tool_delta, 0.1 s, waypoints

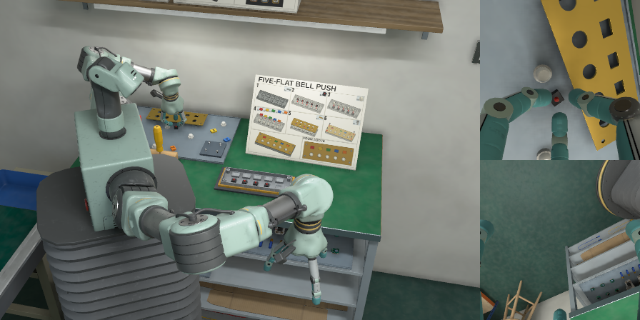R 147 977 872, 0 100 0, -30 0 96, 142, tips 0 -82 147, 71 41 147, -71 41 147. L -260 1210 1879, 1 95 30, 4 -30 95, 22, tips 0 19 147, 16 -9 147, -16 -10 146. Base. Camera 1254, 0 60 80, 100 0 0

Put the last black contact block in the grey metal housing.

R500500500500500500500 L499501500500500500500i500500500m500500500 B500500499
